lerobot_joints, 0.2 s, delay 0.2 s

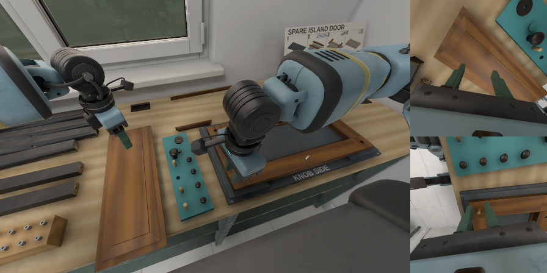R joints 133 42 -101 132 95 -82 -8, 368 -148 80, 0 0 -100, 99 13 0, 26. L joints 131 26 -102 86 -80 83 -4, 566 126 92, 0 -1 -100, -88 -48 0, 60. Torso joints 364. Base. Head -17 49. Camera 203 -24 443, 63 -19 -75, -29 -96 0
{"right_j1.pos": 132.6, "right_j2.pos": 41.7, "right_j3.pos": -100.6, "right_j4.pos": 132.4, "right_j5.pos": 95.1, "right_j6.pos": -82.3, "right_j7.pos": -7.9, "right_grip.pos": 23, "left_j1.pos": 131.0, "left_j2.pos": 26.1, "left_j3.pos": -101.8, "left_j4.pos": 85.6, "left_j5.pos": -79.5, "left_j6.pos": 83.3, "left_j7.pos": -3.5, "left_grip.pos": 54, "t1.pos": 364.0, "forward.pos": 0.0, "left.pos": 0.0, "turn_left.pos": 0.0, "pan.pos": -17.1, "tilt.pos": 48.6}

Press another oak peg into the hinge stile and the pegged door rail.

{"right_j1.pos": 130.4, "right_j2.pos": 24.3, "right_j3.pos": -98.1, "right_j4.pos": 121.6, "right_j5.pos": 95.7, "right_j6.pos": -81.6, "right_j7.pos": -26.6, "right_grip.pos": 23, "left_j1.pos": 130.8, "left_j2.pos": 26.0, "left_j3.pos": -101.9, "left_j4.pos": 85.6, "left_j5.pos": -79.6, "left_j6.pos": 83.2, "left_j7.pos": -3.5, "left_grip.pos": 54, "t1.pos": 365.1, "forward.pos": 0.1, "left.pos": 0.0, "turn_left.pos": 0.0, "pan.pos": -17.0, "tilt.pos": 48.6}
